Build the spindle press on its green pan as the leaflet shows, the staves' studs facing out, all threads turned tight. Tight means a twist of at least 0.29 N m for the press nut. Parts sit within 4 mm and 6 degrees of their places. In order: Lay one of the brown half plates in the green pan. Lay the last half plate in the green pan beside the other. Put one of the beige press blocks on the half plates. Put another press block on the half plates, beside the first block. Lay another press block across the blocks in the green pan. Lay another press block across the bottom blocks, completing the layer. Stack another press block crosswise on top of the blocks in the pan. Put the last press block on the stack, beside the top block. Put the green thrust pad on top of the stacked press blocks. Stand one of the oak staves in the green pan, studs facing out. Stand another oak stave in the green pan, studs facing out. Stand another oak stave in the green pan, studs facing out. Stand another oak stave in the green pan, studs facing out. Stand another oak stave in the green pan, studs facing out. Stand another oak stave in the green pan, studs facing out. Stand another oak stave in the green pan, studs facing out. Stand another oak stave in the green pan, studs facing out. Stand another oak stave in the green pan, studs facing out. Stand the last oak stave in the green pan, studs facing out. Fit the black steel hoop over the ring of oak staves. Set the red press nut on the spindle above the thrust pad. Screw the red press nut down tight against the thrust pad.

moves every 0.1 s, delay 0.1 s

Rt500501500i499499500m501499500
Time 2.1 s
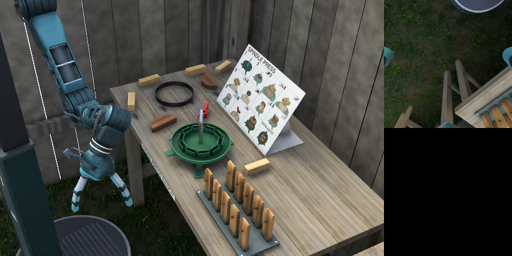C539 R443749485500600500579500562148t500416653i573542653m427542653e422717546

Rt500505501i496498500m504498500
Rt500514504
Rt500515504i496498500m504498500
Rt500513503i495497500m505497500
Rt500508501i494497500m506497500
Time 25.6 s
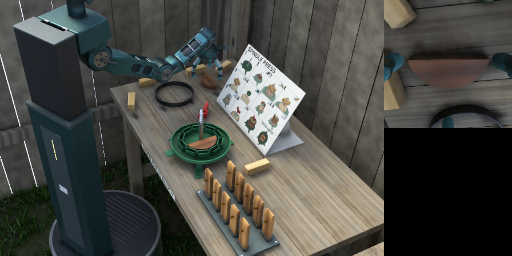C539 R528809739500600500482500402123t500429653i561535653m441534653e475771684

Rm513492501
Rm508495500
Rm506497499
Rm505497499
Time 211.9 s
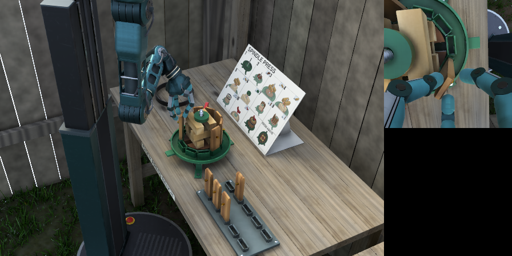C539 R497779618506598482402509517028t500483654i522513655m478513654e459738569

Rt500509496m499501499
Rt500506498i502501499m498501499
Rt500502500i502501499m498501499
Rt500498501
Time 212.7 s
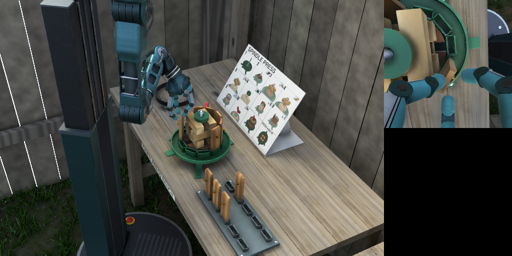C539 R496778618505598482402509517028t500487652i524514653m478513653e459738569

R506479496514518502500
R514478493521531501500
R524481488524540499500
R532485482523545497500
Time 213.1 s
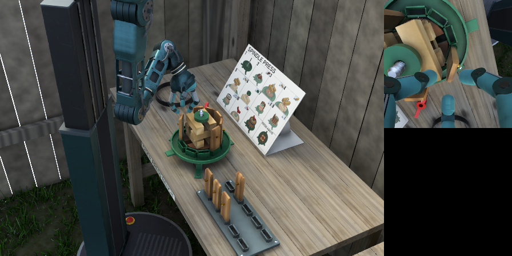C539 R501770617501600505413498550034t500475653i522513653m478513653e456738569

R537490475519547495500
R539494469516548494500
R537497463515548494500
R533498456514548494500
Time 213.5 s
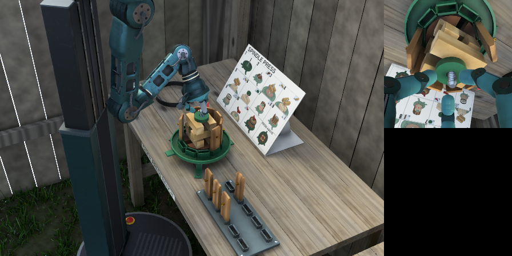C539 R517766606520594527464481591034t500475653i522513653m478513653e450738573

R528500450514548494500
R522501447514547494500
R515501445514547494500
R509501444514548493500
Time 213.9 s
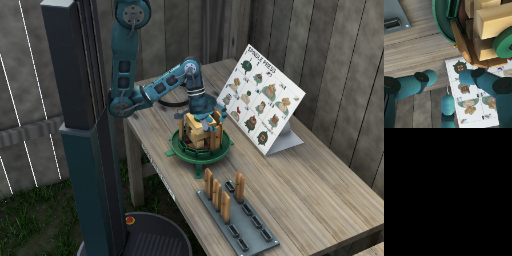C539 R529765585546585524527461588034t500475653i522513653m478513653e448738580

R503502443514548493500
R497502442515548492500
R492502442515548491500
R487501443515548491500
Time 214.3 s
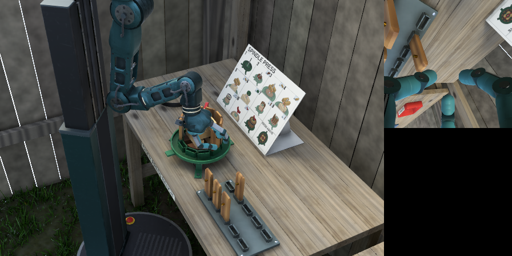C539 R530766559565576502569439540034t500475653i522513653m478513653e448738587

R483501443515548490500
R480502444514548489500
R476502445513548489500
R473501445513547488500
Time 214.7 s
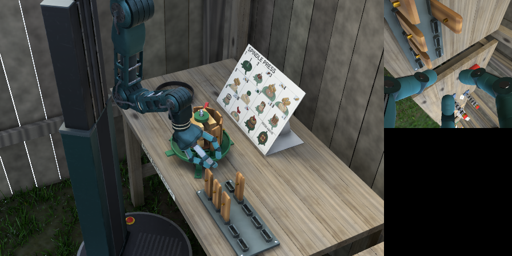C539 R523766534567568470563427474034t500475653i522513653m478513653e452738592

R470502445513548488500
R467503445513548487500
R466504446513547487500
R464505447514547487500
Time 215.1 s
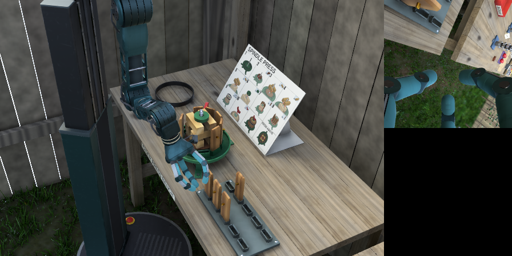C539 R509767510548566442514429431034t500475653i522513653m478513653e459739590

R462505448515547486500
R461506449515547485500
R460507449515546484500
R460507451516546484500
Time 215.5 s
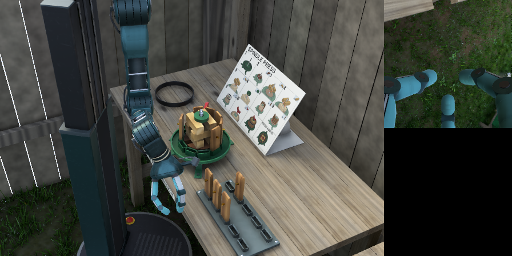C539 R492770487519573435449450430034t500475653i522513653m478513653e463739577

R459506452518545483500
R459506453519544481500
R460506454519542480500
R462506456518540480500
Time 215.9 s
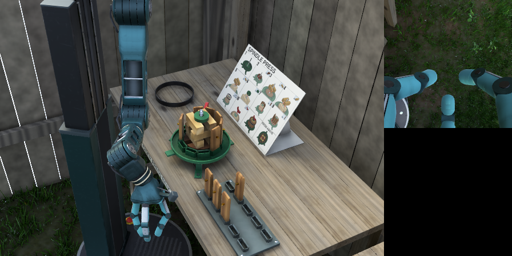C539 R474773467501587451406485470034t500475653i522513653m478513653e461735557

R465505460518537481500
R469504465517534482500
R475503472514528484500
R481503480511522488500
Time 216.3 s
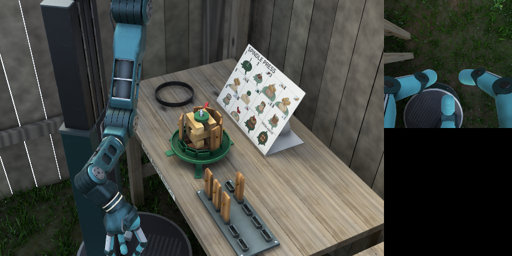C539 R460775451507596474404514523034t500475653i522513653m478513653e453725537

R489502489507514493500
R496501496502506497500
hold
hold
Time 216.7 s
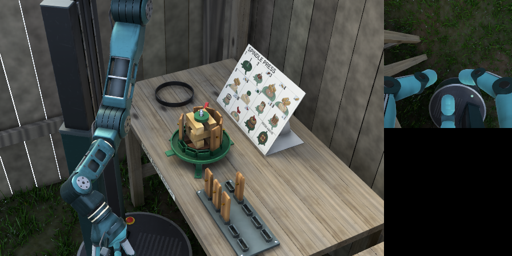C539 R456776447513597480411520540034t500475653i522513653m478513653e449719529

hold
B495500500
B482500500
B466500500
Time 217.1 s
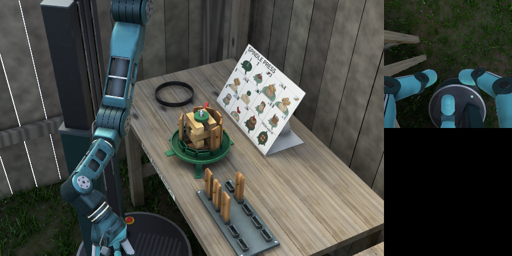C539 R455776447512597480411520540034t500475653i522513653m478513653e448720529

B454500500
R493498502 B450500499
B455500499
B468500500
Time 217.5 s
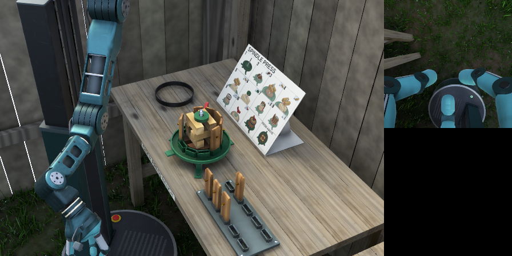C539 R435776451513597480411520540034t500475653i522513653m478513653e431720533

B485500501
B498500505
B502500513
B501500525
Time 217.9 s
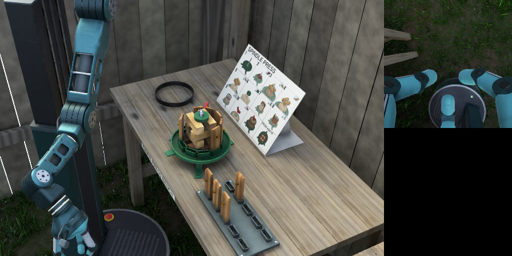C539 R431776452513597480410520539034t500475653i522513653m478513653e423720535

R498499501 B500500536
B500500546
R499499501 B500500554
B500500562
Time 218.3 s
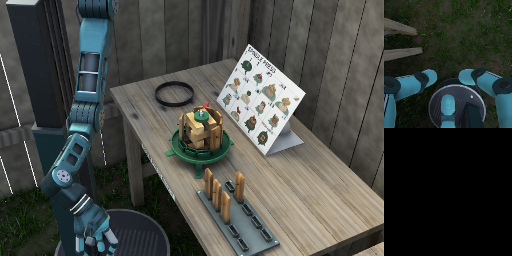C539 R446776455515597482406520529034t500475653i522513653m478513653e429720536

R504501500 B500500569
B500500574
R500500501 B500500577
B500500580
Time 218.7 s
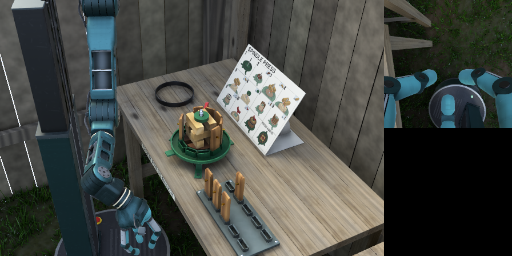C539 R475776464518597485402520509034t500475653i522513653m478513653e440720539

B500500582
B500500581
B500500578
B500500574
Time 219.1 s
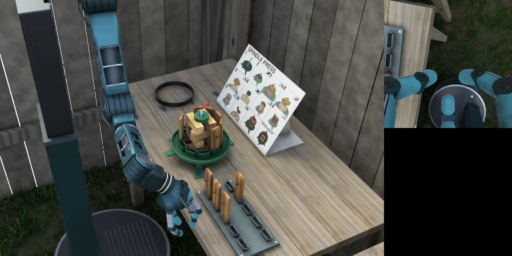C539 R504776482521597490403520485034t500475653i522513653m478513653e452720546

B500500570
B500500564
B500500556
B500500547
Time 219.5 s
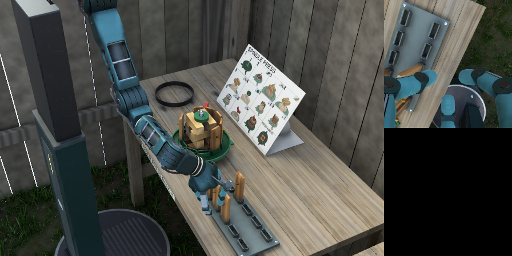C539 R524776501523597494408520466034t500475653i522513653m478513653e460720554

R500500499 B500500537
B500500527
B500500517
R499500499 B501500507
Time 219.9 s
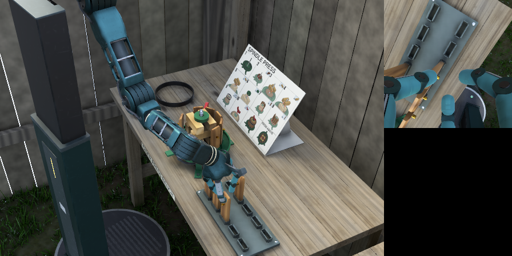C539 R533776513523597497412520457034t500475653i522513653m478513653e464720560

B509500500
B518500498
R502500501 B521500499
B513500500
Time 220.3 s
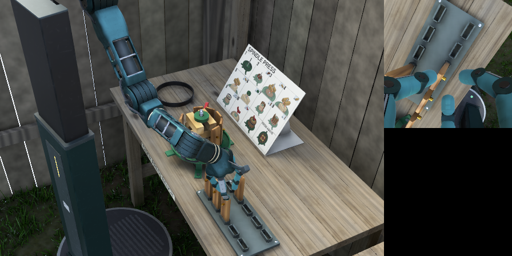C539 R536776515524597497412520456034t500475653i522513653m478513653e467720562

hold
R496499498
hold
hold
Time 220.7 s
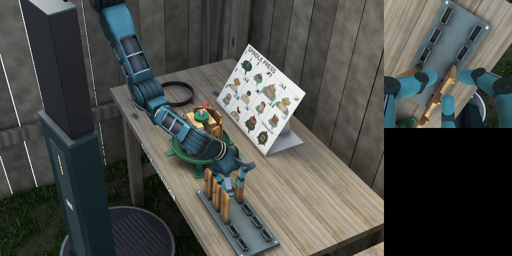C539 R538776517523597497412520456034t500475653i522513653m478513653e470720565

hold
hold
hold
hold
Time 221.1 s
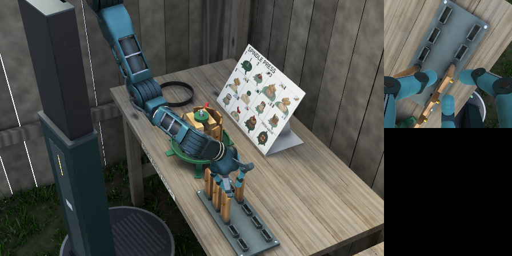C539 R538776517523597497412520456034t500475653i522513653m478513653e470720564

hold
R494509504504500502500
R491518510507500505500
R491520512507500506500
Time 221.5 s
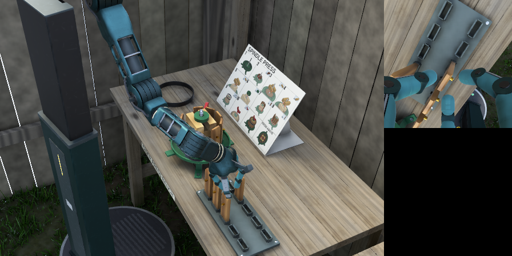C539 R536779519521598501412520457034t500475653i522513653m478513653e470719564

R493517510506500504500
R496510506503500502500
R498503501501500501500
hold
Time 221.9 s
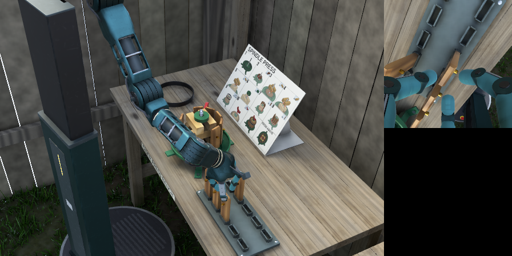C539 R534785522516598507411518458034t500475653i522513653m478513653e470718563

hold
R501509501
R502517501
R502518501
